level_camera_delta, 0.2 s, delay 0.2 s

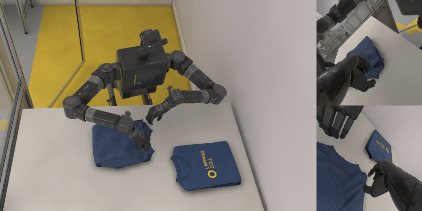R 29 1570 1035, -5 99 -12, 100 5 4, 17, tips 15 24 124, 15 69 125, 7 44 74, -10 40 66, -21 39 60. L 98 1576 1237, -3 100 -6, 98 4 18, 30, tips 15 -24 124, 21 -69 126, 4 -69 125, -13 -70 122, -28 -72 109. Base. Camera 2465, 6 76 65, 100 -8 0

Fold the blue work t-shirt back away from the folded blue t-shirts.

R526523493498502500501t500500500i500500500m500500500r500500500l500500500 L469523512500499498501t500500500i500500500m500500500r500500500l500500500 B500500500
